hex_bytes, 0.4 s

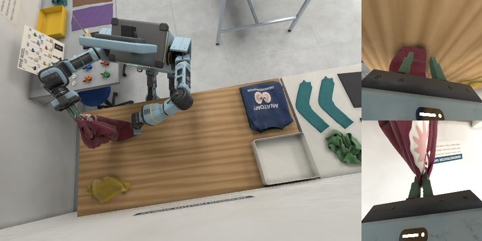R -562 782 291, 49 36 -79, 84 2 54, 8. L -412 1205 344, -31 95 -5, 15 0 -99, 42. Base. Camera 1270, -8 94 32, 100 9 0

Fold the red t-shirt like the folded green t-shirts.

800800800800800800F437B08009647FE8457E49EC800800800
